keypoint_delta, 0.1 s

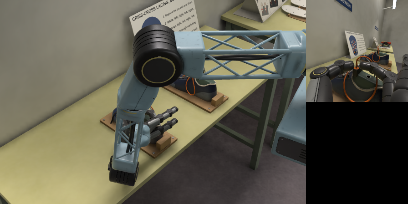R -60 939 1103, 17 -9 98, 98 1 -17, 13, tips 0 -19 158, 30 125 157, 0 17 160, -30 124 157. Base. Camera 1087, -1 63 77, 100 2 0

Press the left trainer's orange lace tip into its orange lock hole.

R497494486505499498496499500t500499501i500499500m500501500r500500500 B500500500
